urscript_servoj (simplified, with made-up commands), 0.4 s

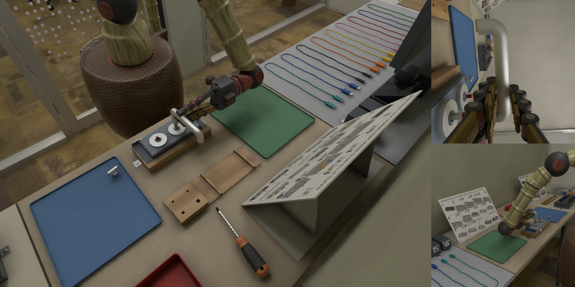R joints -15 0 94 55 -66 104 62, 428 -147 956, -22 -98 1, 0 1 100, 18. Torso joints 188. Base. Camera 826 -517 1479, -39 50 -77, 80 60 -1
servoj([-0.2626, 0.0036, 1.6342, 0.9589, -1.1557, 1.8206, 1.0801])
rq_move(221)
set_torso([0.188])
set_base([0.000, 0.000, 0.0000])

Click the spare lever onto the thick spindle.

servoj([-0.2674, 0.0077, 1.6328, 0.9529, -1.1504, 1.8192, 1.0868])
rq_move(238)
set_base([0.000, 0.000, -0.0001])
